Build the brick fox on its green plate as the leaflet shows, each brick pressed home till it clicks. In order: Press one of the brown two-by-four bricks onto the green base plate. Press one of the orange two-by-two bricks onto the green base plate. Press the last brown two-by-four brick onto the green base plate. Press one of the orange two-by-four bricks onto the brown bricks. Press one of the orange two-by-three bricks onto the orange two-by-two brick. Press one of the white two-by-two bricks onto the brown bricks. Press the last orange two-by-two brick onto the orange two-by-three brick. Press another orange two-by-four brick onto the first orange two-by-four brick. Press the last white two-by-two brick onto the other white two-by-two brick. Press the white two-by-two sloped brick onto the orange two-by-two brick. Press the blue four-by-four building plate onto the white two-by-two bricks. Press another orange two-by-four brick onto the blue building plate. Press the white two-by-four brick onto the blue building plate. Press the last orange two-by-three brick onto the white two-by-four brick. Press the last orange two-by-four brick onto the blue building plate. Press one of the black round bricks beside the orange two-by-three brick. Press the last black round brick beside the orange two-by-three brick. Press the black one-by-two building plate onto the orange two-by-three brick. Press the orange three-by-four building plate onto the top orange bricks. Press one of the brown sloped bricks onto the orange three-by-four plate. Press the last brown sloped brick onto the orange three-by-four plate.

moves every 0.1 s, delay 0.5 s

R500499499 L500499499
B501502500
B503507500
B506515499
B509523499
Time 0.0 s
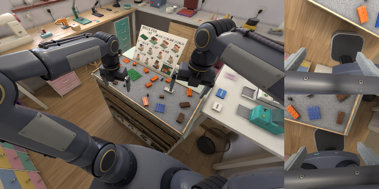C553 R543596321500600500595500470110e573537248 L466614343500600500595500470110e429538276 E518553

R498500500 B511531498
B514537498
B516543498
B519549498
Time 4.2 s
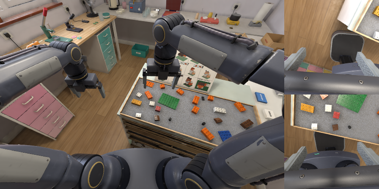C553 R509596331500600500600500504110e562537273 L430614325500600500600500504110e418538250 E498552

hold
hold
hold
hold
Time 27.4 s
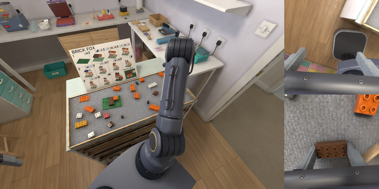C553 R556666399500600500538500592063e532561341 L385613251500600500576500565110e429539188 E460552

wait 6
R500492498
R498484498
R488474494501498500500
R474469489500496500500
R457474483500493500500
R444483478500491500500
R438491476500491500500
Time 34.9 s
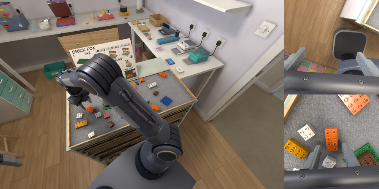C553 R412653341500600500538500592045e470556305 L385614251500600500576500565110e430539188 E460552

R503499501
hold
hold
R501500500
hold
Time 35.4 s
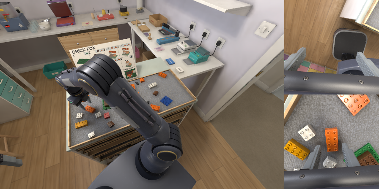C553 R412653341500600500538500592045e470556305 L385614251500600500576500565110e430539188 E460552

R501504500
R500512500500501500500
R500519500
R500523500
R501521500
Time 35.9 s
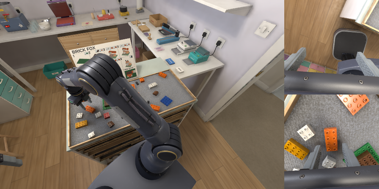C553 R413653342500600500538500592045e470556305 L385614251500600500576500565110e430539188 E460552

R501515500
R501510499500500501460
R502505499500500500460
R502502500500500500460
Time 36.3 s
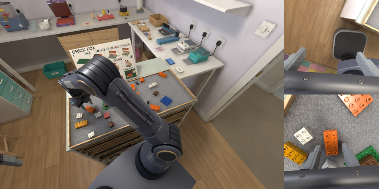C553 R412659342500600500539500592045e469558306 L385614251500600500576500565110e430539188 E460552

hold
R501500500500500500466
hold
hold
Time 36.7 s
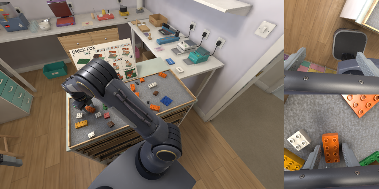C553 R412665342500600500539500592045e466561307 L385614251500600500576500565110e430539188 E460552

hold
hold
hold
hold
R501493500
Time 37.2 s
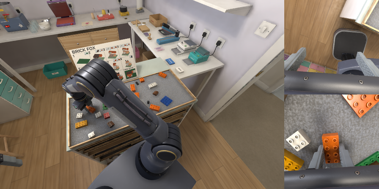C553 R412666342500600500539500592030e466561307 L385614251500600500576500565110e430539188 E460552

R502485501
R509475505500495501500
R519470510500489500500
R534475519500480500500
R545483527500473500500
R550493530500470500500
R548499528500470500500e531492518
R538504522500476500500
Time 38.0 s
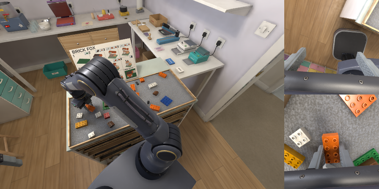C553 R414660343500600500537500593030e469558307 L385614251500600500576500565110e430539188 E460552

R525506514500485499500
R512504506500492499500
R504501502
R501499500
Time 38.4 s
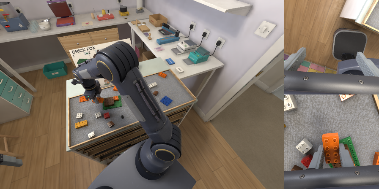C553 R430653353500600500502500600030e483551314 L385614251500600500576500565110e429539188 E460552

hold
hold
hold
hold
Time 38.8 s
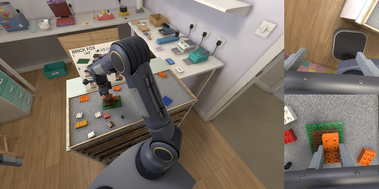C553 R441655360500600499477501597030e490550318 L385613251500600500576500565110e429539188 E460552

R500500499
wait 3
R501506499
R501512499
R501511500501500500500
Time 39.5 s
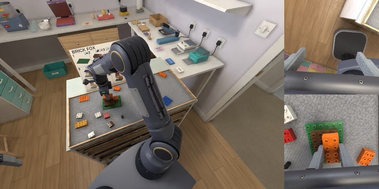C553 R441655360500600500477501597030e490550318 L385613251500600500576500565110e429539188 E460552

R501504501
R500502501
R499502501
R499501499500500500500
R500501498
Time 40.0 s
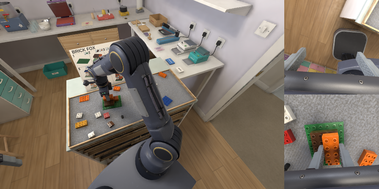C553 R441657360500600500477501597030e489551319 L385613251500600500576500565110e429539188 E460552

R501504498
R502507498
R501511499
R501514499
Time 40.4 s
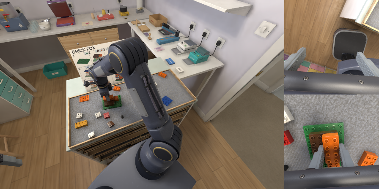C553 R441658360500600500477500597030e488552320 L385614251500600500576500565110e429539188 E460552

R501514499
hold
hold
R501506499
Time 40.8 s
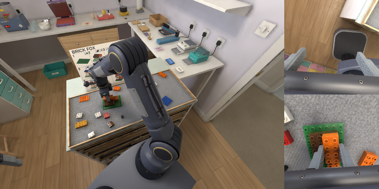C553 R441658360500600501477499597030e488552320 L385614251500600500576500565110e429539188 E460552

R501500499500500500511
R501499499
hold
hold
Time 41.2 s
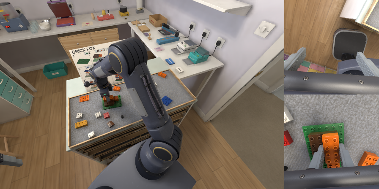C552 R440659360500600501477499597030e487552321 L385614251500600500576500565110e429539189 E460552

R502496499
R501487499
R501477500
R502473504500502500500
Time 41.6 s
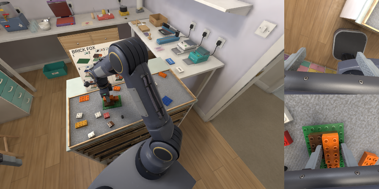C553 R441659360500600500477500597041e488552320 L385613251500600500576500565110e429539188 E460552

R504476511500505500504
R508488526500510500500
R512500541500515500500
R515508548499518500500
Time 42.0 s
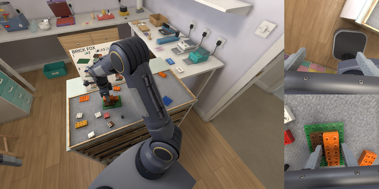C553 R441656360500600500476500597041e489551319 L385613251500600500576500565110e429539188 E460552

R514511546500518500500
R512510537500515500500
R508507525501510500500
R504503512
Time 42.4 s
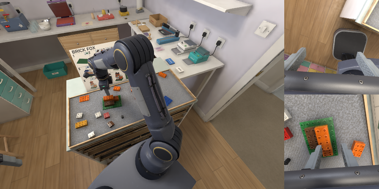C553 R443648368500600501487499599041e492549319 L385613251500600500576500565110e429539188 E460552

hold
R500499499500500501500
hold
hold
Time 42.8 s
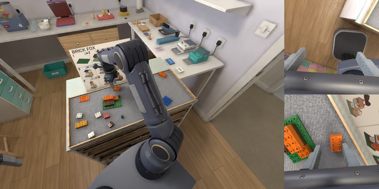C553 R448653385500600500510500599045e489557328 L385613250500600500576500565110e429539188 E460552

R500507499
R500516498500501500500
R501521499
R501520499
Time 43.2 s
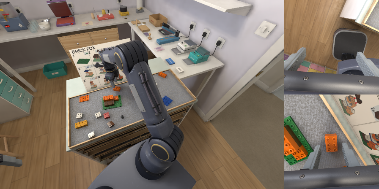C553 R449653387500600500513500599045e489559330 L385613250500600500576500565110e430539188 E460552

R501516499
R501511499500500500460
R501507500500500500460
R501503500500500500460e495502499
